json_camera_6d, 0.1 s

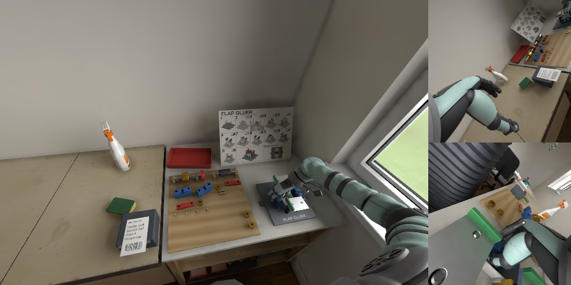R 273 249 709, -5 74 67, -98 9 -17, 24, tips 12 20 104, 17 56 105, 3 57 105. L -479 156 219, -4 75 66, -14 65 -75, 64, tips 13 -1 104, 17 -78 106, 3 -77 105. Base. Head -22 36. Camera 1399, 4 -75 -66
{"right": {"position": [0.273, 0.249, 0.709], "rotation": [0.187, 0.662, -0.726, -0.981, 0.087, -0.174], "gripper": 0.024, "thumb": [0.012, 0.020, 0.104], "index": [0.017, 0.056, 0.105], "middle": [0.003, 0.057, 0.105]}, "left": {"position": [-0.479, 0.156, 0.219], "rotation": [0.990, 0.123, -0.076, -0.138, 0.651, -0.746], "gripper": 0.064, "thumb": [0.013, -0.001, 0.104], "index": [0.017, -0.078, 0.106], "middle": [0.003, -0.077, 0.105]}, "base": [0.000, 0.000, 0.000], "head": [-0.383, 0.627]}

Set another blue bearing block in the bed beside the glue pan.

{"right": {"position": [0.273, 0.249, 0.709], "rotation": [0.187, 0.663, -0.724, -0.981, 0.087, -0.174], "gripper": 0.026, "thumb": [0.012, 0.020, 0.104], "index": [0.017, 0.059, 0.105], "middle": [0.003, 0.059, 0.105]}, "left": {"position": [-0.479, 0.156, 0.219], "rotation": [0.989, 0.123, -0.076, -0.138, 0.652, -0.746], "gripper": 0.064, "thumb": [0.013, -0.001, 0.104], "index": [0.017, -0.078, 0.106], "middle": [0.003, -0.077, 0.105]}, "base": [0.000, 0.000, 0.000], "head": [-0.381, 0.628]}
